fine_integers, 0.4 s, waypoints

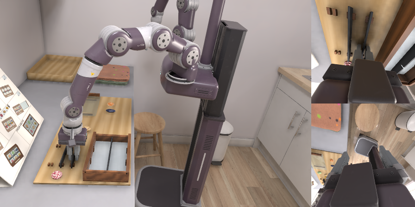R 236 -378 1076, 0 0 -100, -83 -56 0, 94. L 434 458 831, 1 1 -100, -98 -18 -1, 14. Base. Camera 118 1144 1488, 3 -88 -47, -99 -10 12
23644,-37756,107570,-27742,14707,-8,9400,43362,45760,83061,-24056,20043,-69,1410,0,0,0

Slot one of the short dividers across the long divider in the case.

23666,-37762,107561,-27737,14706,-1,9400,43336,45755,83844,-24070,20049,-61,10,-2,1,-3
